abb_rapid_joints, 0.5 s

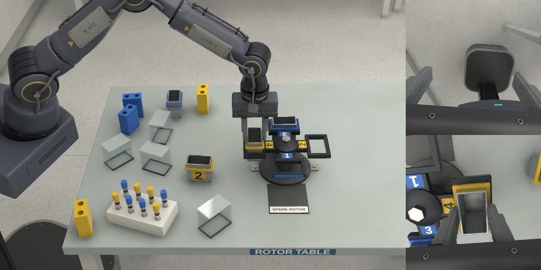R joints 43 40 -38 69 19 59 78, 280 -694 121, 0 -1 -100, -42 91 -1, 37. L joints -20 15 -4 90 -18 82 19, 434 186 362, 0 0 -100, 0 -100 0, 110. Torso joints 562. Base. Camera -719 -1106 1015, 67 38 -64, 45 -89 -5
T_ROB_R: MoveAbsJ [43.3,40.1,-37.8,68.6,19.3,58.8,78.2], vmax, fine, tool0;
T_ROB_R: g_MoveTo 37.4;
T_ROB_L: MoveAbsJ [-19.6,14.6,-4.4,89.6,-18.4,81.9,18.9], vmax, fine, tool0;
T_ROB_L: g_MoveTo 110.0;
Set_torso [562.3];
Set_base [0.0,0.0,0.0];

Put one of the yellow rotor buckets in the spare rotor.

T_ROB_R: MoveAbsJ [44.1,41.8,-37.1,68.8,20.2,56.9,77.8], vmax, fine, tool0;
T_ROB_R: g_MoveTo 26.3;
Set_base [0.1,-0.1,0.0];
